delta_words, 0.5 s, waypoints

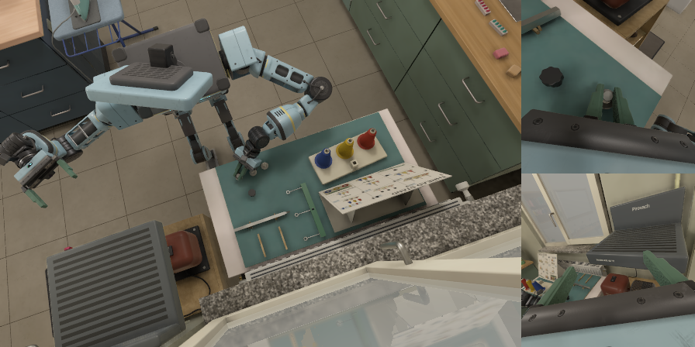R -681 819 217, 75 7 -66, -66 2 -75, 110. L -191 1225 372, -49 66 -57, -76 0 65, 15. Base. Camera 2037, -7 95 29, 100 7 0

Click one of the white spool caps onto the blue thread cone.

R right 0 L right 160 up 87 away 26 ccw 33 close 15 B500500500
